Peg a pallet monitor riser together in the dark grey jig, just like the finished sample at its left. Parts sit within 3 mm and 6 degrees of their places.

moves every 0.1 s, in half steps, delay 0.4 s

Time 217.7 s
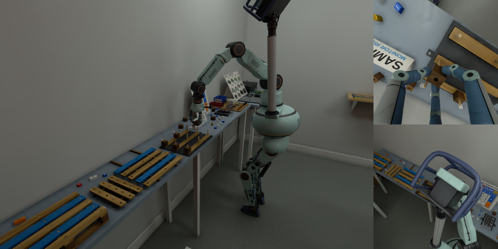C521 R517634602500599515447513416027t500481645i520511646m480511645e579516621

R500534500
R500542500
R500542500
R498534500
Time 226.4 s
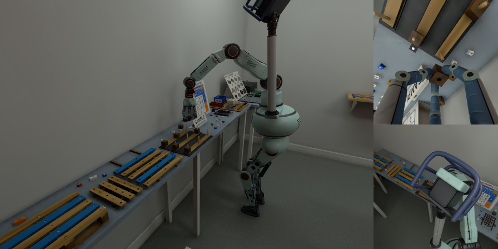C521 R502631617500600500412500547024t500485644i521510646m481509646e574520632

hold
Ri484495493m516495493
hold
R504506498504500504500
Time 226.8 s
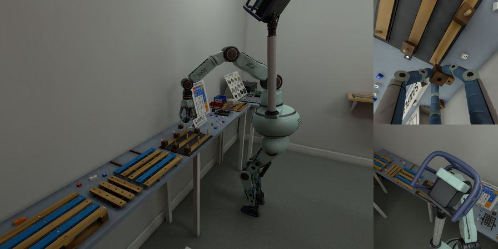C521 R499632613499600500415499553024t500484643i521510646m481509646e572523630

R508514496506498508500
R508514494506498508500
R506514494
R502516498502500502500m517496493
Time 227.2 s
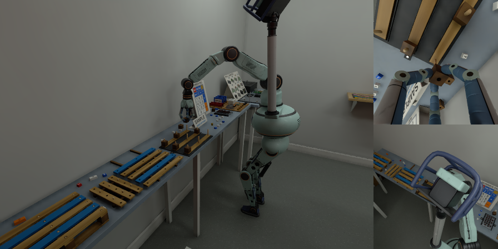C521 R499632613498600500415498553023t500485643i521509645m481508645e572523630

R500518500
R500520500
R500524500i484496494
R500534500
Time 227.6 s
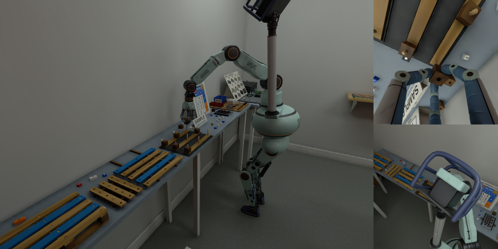C521 R501636612494600504415492552023t500485643i521509645m481508645e573522629

R500542500
R500538500i483496493
R500532500
R500516500
